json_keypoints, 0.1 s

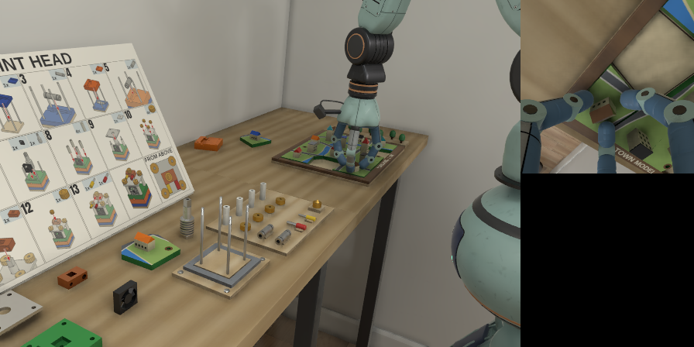R 314 -129 31, 0 -1 -100, 20 -98 1, 31, tips 0 -24 146, 21 11 147, -21 11 146. Base. Camera 10 850 380, 45 -82 -36, -86 -50 7
{"arm": {"points": [314.1, -128.6, 150.9, 309.2, -104.3, 30.7, 319.5, -154.6, 31.1], "thumb": [0.0, -24.0, 146.3], "index": [20.6, 11.5, 146.5], "middle": [-20.7, 11.2, 146.4]}, "base": [0.0, 0.0, 0.000]}

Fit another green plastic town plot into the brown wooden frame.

{"arm": {"points": [314.1, -128.6, 168.9, 309.2, -104.1, 48.7, 319.5, -154.8, 49.1], "thumb": [0.0, -23.6, 146.3], "index": [21.0, 11.7, 146.5], "middle": [-21.0, 11.0, 146.6]}}
